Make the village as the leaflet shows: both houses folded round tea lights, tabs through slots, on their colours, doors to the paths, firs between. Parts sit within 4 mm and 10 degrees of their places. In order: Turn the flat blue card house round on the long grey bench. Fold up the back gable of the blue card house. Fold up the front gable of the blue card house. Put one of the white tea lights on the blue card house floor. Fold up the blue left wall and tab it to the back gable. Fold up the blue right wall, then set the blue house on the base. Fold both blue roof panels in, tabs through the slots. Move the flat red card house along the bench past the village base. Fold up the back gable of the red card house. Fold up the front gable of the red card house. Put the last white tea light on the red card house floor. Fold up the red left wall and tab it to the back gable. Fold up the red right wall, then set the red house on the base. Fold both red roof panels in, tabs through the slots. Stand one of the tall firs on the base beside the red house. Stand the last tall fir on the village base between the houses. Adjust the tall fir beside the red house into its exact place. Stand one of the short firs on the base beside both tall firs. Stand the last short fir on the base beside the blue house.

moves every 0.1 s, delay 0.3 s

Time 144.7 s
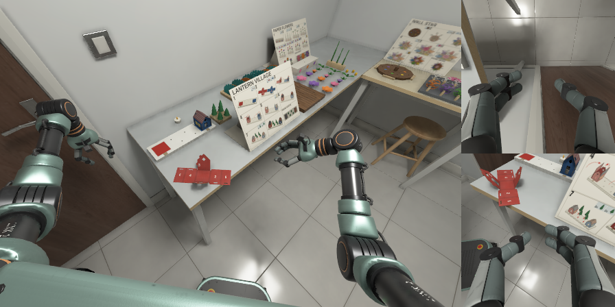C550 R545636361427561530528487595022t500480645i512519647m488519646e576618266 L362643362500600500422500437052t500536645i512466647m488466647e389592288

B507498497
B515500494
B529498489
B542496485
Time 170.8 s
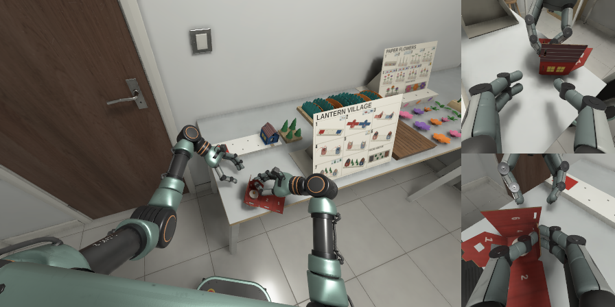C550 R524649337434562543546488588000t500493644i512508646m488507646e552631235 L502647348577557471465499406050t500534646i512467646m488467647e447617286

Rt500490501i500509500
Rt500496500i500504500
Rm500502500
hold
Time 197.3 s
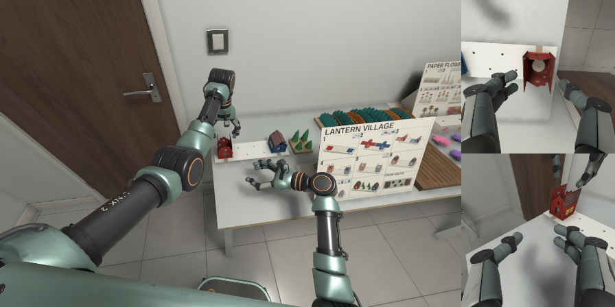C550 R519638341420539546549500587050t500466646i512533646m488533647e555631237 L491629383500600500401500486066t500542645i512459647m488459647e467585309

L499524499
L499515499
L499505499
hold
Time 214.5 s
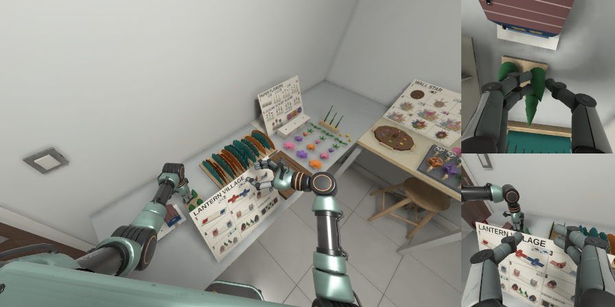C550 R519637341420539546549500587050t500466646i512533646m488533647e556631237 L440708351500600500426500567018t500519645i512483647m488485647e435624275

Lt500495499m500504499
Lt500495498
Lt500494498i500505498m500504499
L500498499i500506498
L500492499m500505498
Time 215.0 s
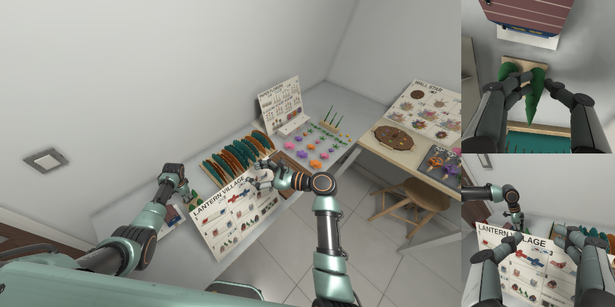C550 R519637341420539546549500587050t500466646i512533646m488533647e556631237 L440708351500600500426500567016t500517645i512484647m488485646e435624275

L500484499
L497473499501500500500
L492465499504499500500
L476470500511498499500t500493498
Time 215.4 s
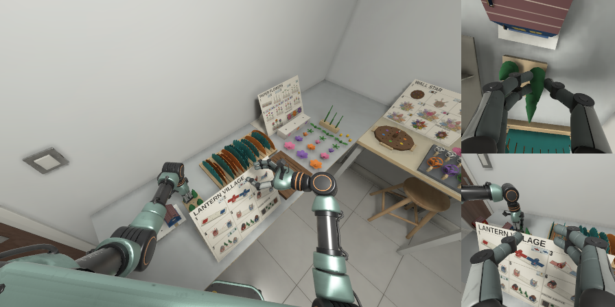C550 R519637341420539546549500587050t500466646i512533646m488533647e556631237 L440705351500600500426500567015t500517645i512484646m488485646e435624273

L460481499517498498500i500507498
L450487498521497497500t500492497m500505498
L451489496521497497500
L455492487514498498500
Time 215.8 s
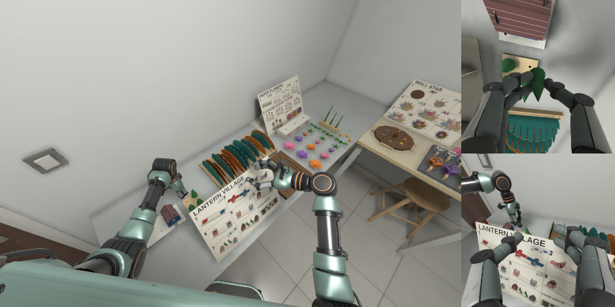C550 R519638341420539546549500587050t500466646i512533646m488533647e555631237 L430693351501599515424491564015t500517645i512484646m488485646e424627263

L461494476
L468497466497501500500
L474500459492501501500
L476501455489501502500
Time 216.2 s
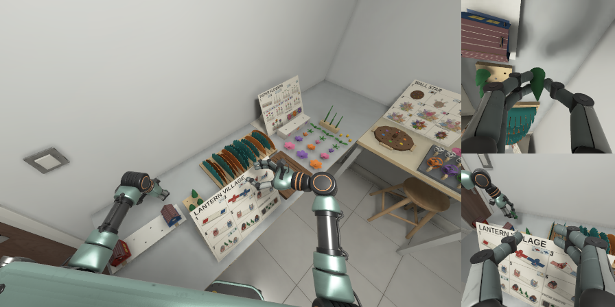C550 R519637341420539546549500587050t500466646i512533646m488533647e556631237 L412690347503594534422481559015t500516645i512484647m488485646e404623248

L477501455487502502500
L477501455487502502500
L477501456487502501500
L477501455487502501500
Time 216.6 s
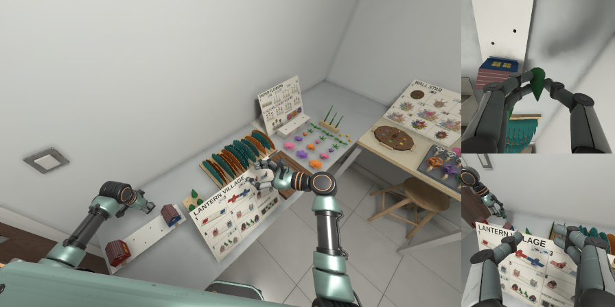C550 R519637341420539546549500587050t500466646i512533646m488533647e556631237 L401690329502598521423488563015t500516645i512484647m488485646e390615240

L479501459488502501500
L487500473493501501500
hold
hold
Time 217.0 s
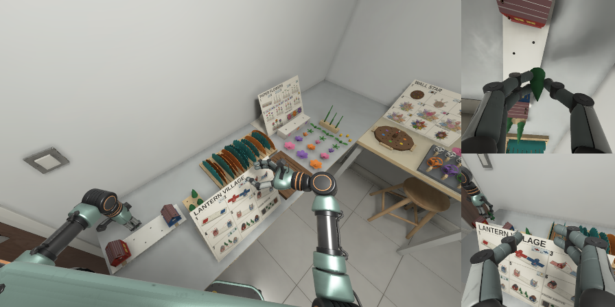C550 R519637341420539546549500587050t500466646i512533646m488533647e556631237 L391691311501600503425498567015t500516645i512484647m488485646e380605235

L501499500
L500500499499500501500
L496505494500500501500
L493511489501500501500
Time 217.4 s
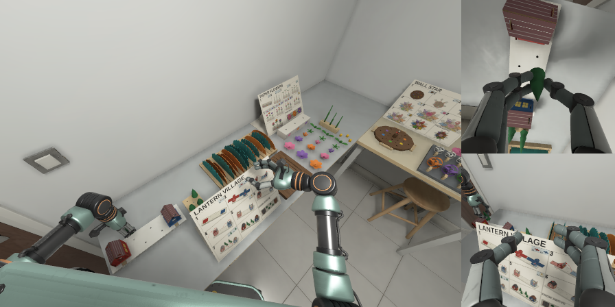C550 R519638341420539546549500587050t500466646i512533646m488533647e556631237 L390691308500600501425500567015t500516645i512484647m488485646e379603235

L493515487
L495517490501500501500
L497518494
L499519497500500501500
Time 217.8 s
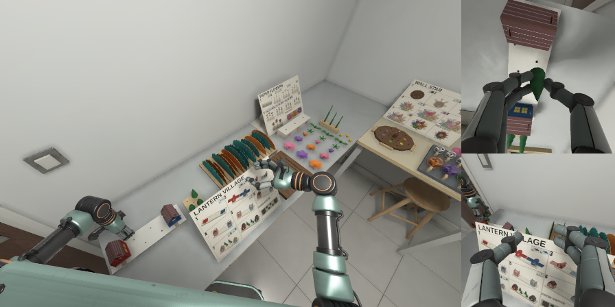C550 R519637341420539546549500587050t500466646i512533646m488533647e556631237 L388696305499600501425499567015t500516645i512484647m488485646e379604233

L501514499
L501507500
L500504499
L501503499
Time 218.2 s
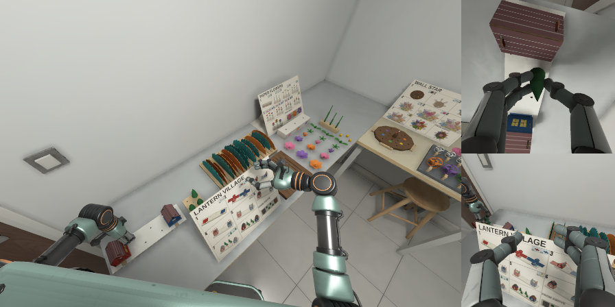C550 R519638342420539546549500587050t500466646i512533646m488533647e556631237 L387703304498600501426498567015t500516645i512484647m488485646e384609232

L501502499
L501503499
Li500508497m500505499
hold
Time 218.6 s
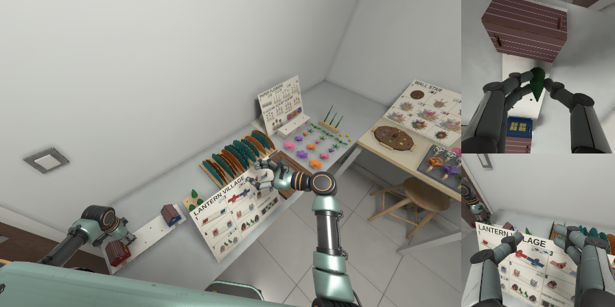C550 R519637342420539546549500587050t500466646i512533646m488533647e556631238 L387705304498600501426498567014t500516645i512484647m488485646e386610233

hold
hold
L499499498
L499496497
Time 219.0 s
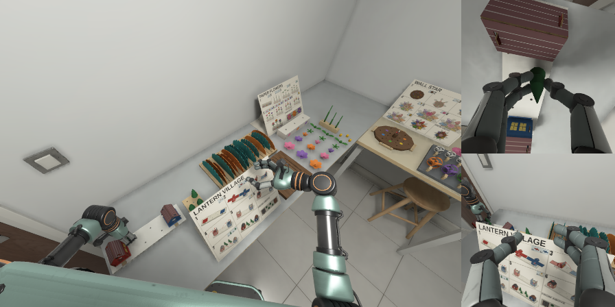C550 R519638342420539546549500587050t500466646i512533646m488533647e556631238 L387705304498600501426497567014t500516645i512484646m488485646e386610233

L500496498
hold
L501500499
L501502499
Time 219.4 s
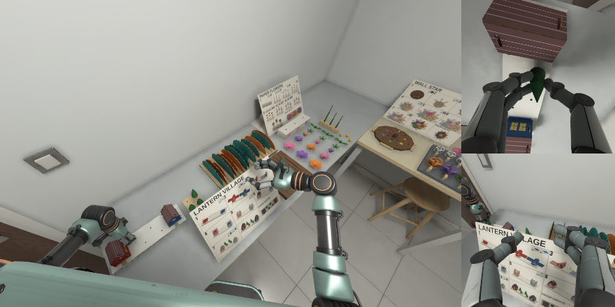C550 R519637342420539546549500587050t500466646i512533646m488533647e556631238 L387704304498600501426498567014t500516645i512484646m488485646e385609232

L501503499
L500503499
hold
hold
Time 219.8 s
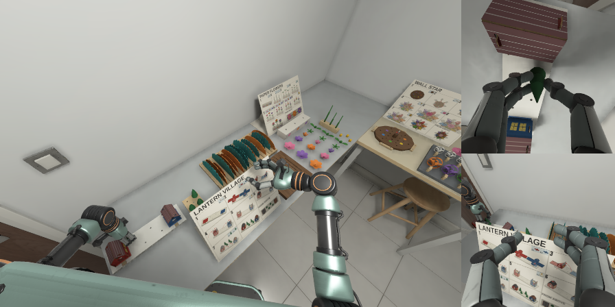C550 R519637342420539546549500587050t500466646i512533646m488533647e556631238 L387705304498600501426498567014t500516645i512484646m488485646e385610233

hold
L500499498
L500496498
L500496498
hold
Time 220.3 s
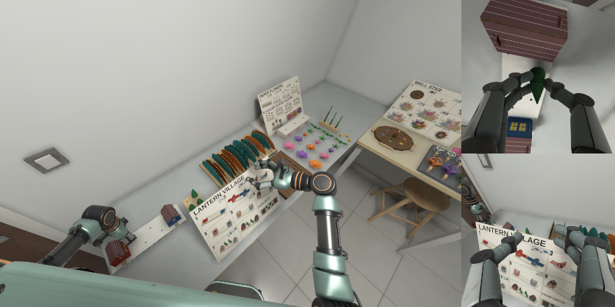C550 R519638342420539546549500587050t500466646i512533646m488533647e556631238 L386705304498600501426498567014t500516645i512484646m488485646e385610233

L501500498
L501502498
L501503499
L501503500
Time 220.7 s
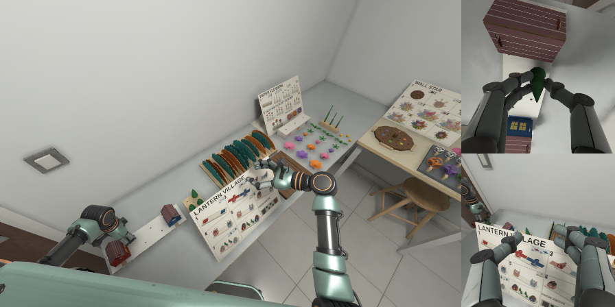C550 R519637341420539546549500587050t500466646i512533646m488533647e556631237 L387704304498600501426498567014t500516645i512484646m488485646e385609232

hold
hold
hold
L499499498
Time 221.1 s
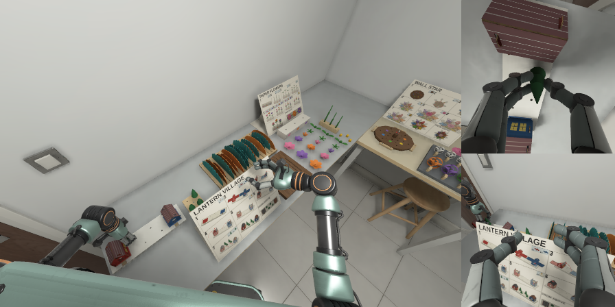C550 R519638342420539546549500587050t500466646i512533646m488533647e556631238 L387705304498600501426498567014t500516645i512485646m488485646e385610233

L499496498
L500496498
hold
L501500499
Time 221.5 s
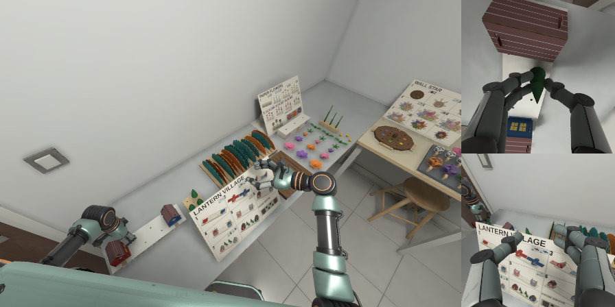C550 R519638342420539546549500587050t500466646i512533646m488533647e556631238 L386705304498600501426498567014t500516645i512484646m488485646e385610232

L500502499
L501503499
L501503499
hold
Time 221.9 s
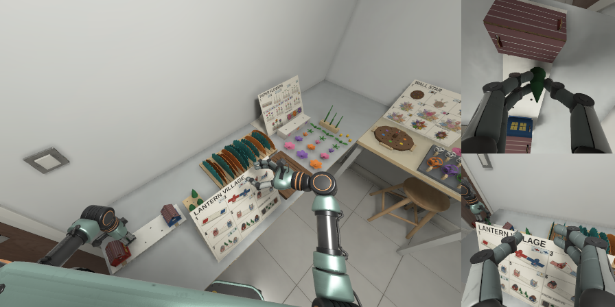C550 R519637342420539546549500587050t500466646i512533646m488533647e556631238 L386705304498600501426498567014t500516645i512484646m488485646e385610232

hold
hold
L499499498
L500496498
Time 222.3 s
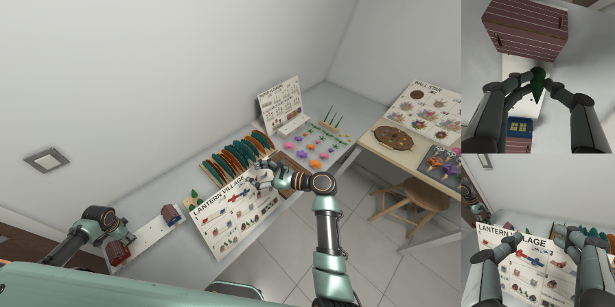C550 R519638342420539546549500587050t500466646i512533646m488533647e556631238 L386705304498600501426497567014t500516645i512485646m488485646e385610233

L500496499
L500497499
L500500498
L501502499i500507498m500506498
L501503499
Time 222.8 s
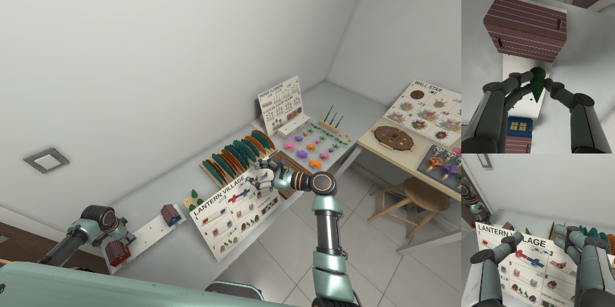C550 R519637342420539546549500587050t500466646i512533646m488533647e556631237 L387704304498600501426498567014t500516645i512484646m488485646e385609232

L501503499
hold
hold
hold
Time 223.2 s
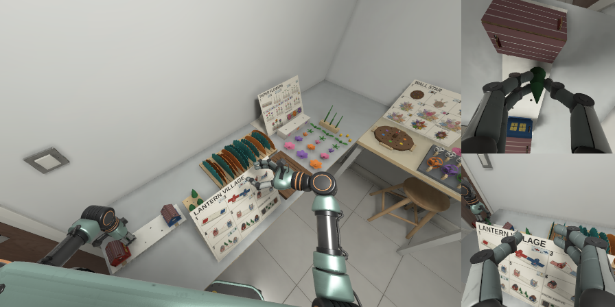C550 R519637342420539546549500587050t500466646i512533646m488533647e556631238 L386705304498600501426498567014t500516645i512484646m488485646e385610233

L500499498
L500496498
L501496498
hold
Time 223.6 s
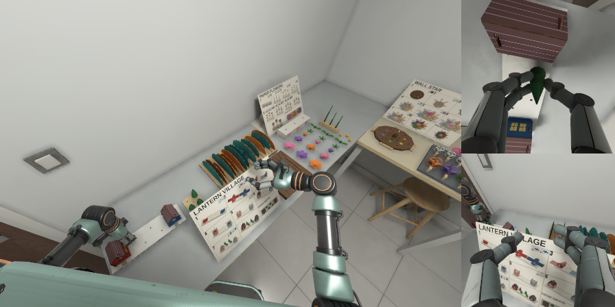C550 R519638342420539546549500587050t500466646i512533646m488533647e556631238 L386705304498600501426498567014t500516645i512484646m488485646e385610233

L501500498
L501502498
L501503499
L501503500
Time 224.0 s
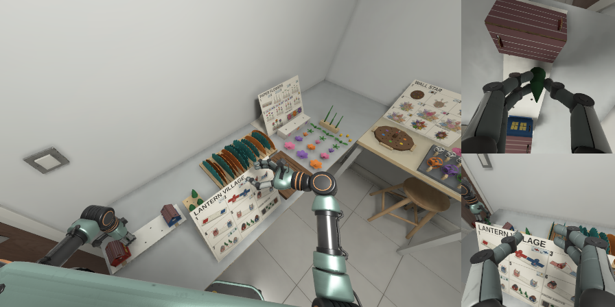C550 R519637341420539546549500587050t500466646i512533646m488533647e556631237 L387704303498600501426498567014t500516645i512484646m488485646e385609232

hold
hold
hold
L500499498
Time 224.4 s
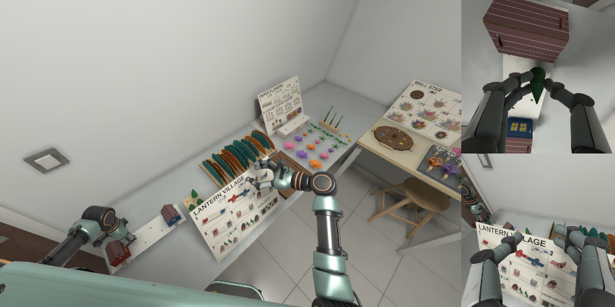C550 R519638342420539546549500587050t500466646i512533646m488533647e556631238 L387705304498600501426498567014t500516645i512484646m488485646e385610233

L500496498
L499496500
L498497501
L499500501
L500502500
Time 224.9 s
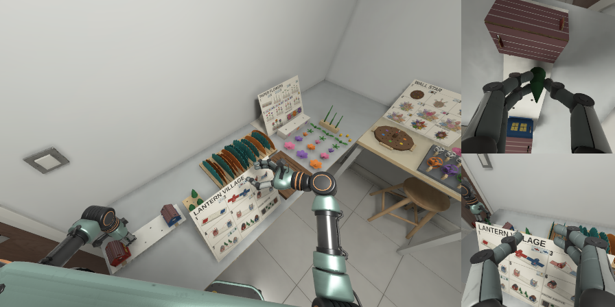C550 R519638342420539546549500587050t500466646i512533646m488533647e556631238 L387704304498600501426498567014t500516645i512484646m488485646e385609232

L501503499
L501503499
hold
hold
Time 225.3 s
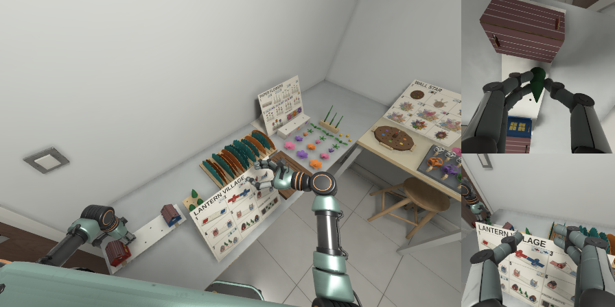C550 R519637341420539546549500587050t500466646i512533646m488533647e556631238 L386705304498600501426498567014t500516645i512484646m488485646e385610233

hold
L500499498
L500496497
L500496497
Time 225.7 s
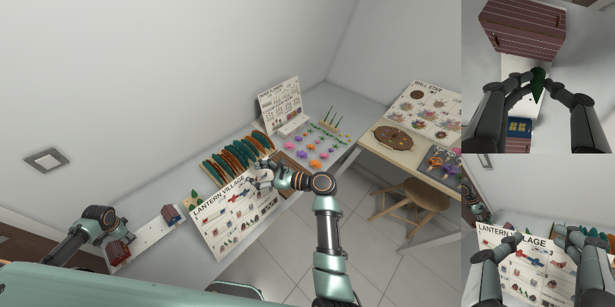C550 R519638342420539546549500587050t500466646i512533646m488533647e556631238 L386705305498600501426497567014t500516645i512484646m488485646e385610233

L500497498
L501500499
L501502499
L501503499
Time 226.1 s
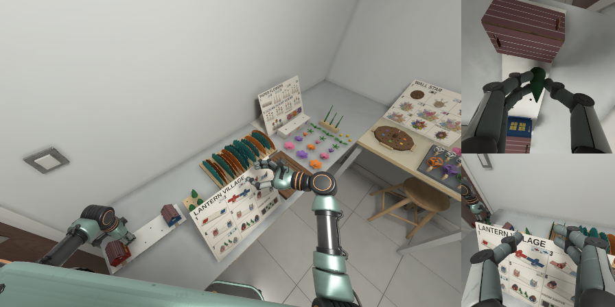C550 R519637341420539546549500587050t500466646i512533646m488533647e556631237 L386704304498600501426498567014t500516645i512484646m488485646e385609232

L500503499
hold
hold
hold
